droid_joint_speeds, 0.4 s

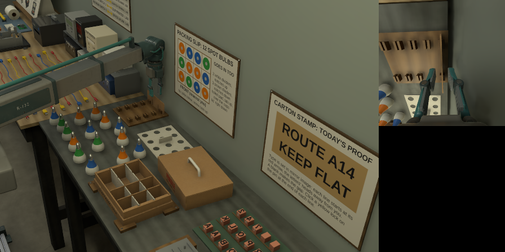R joints -17 91 199 192 0 -91 -73, 862 252 909, 0 0 -100, 100 0 0, 28. Torso joints 627. Base. Camera -1 -1416 1868, 46 72 -52, 85 -52 2

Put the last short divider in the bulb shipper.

[-0.01, -0.03, -0.003, -0.003, -0.02, 0.05, 0.01, 0.99, 0.000, 0.000, 0.000, 0.000]
